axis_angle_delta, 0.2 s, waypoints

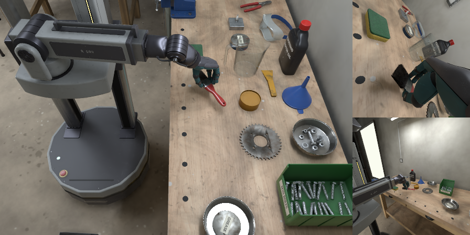R 102 602 72, 22 17 -96, -61 79 0, 33, tips 15 20 122, 21 71 124, 3 66 122, -12 61 120, -28 63 108. Camera 822 485 869, -57 0 -82, 0 100 0

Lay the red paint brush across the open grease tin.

position: 0.0 0.0 0.4; gripper: 1.8; thumb: 0.1 1.4 -0.3; index: -0.1 -1.4 -0.2; middle: 0.0 -0.3 -0.1; ring: 0.0 0.0 0.0; little: 0.0 0.0 0.0
